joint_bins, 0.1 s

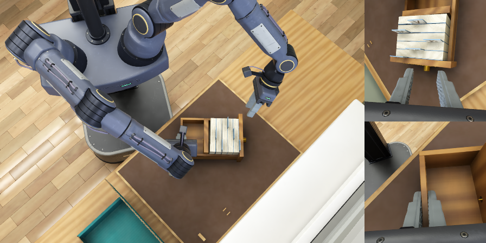R joints -31 94 7 38 8 84 52, 397 214 46, -62 17 -77, 26 97 0, 8. L joints 30 25 -25 95 33 60 -1, 399 455 187, 30 -42 -86, -87 24 -43, 34. Torso joints 539. Base. Camera 793 122 1369, -32 8 -94, 24 97 0

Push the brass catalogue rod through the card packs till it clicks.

127 125 129 136 131 119 134 0 128 128 128 128 128 128 128 79 128 128 128 128
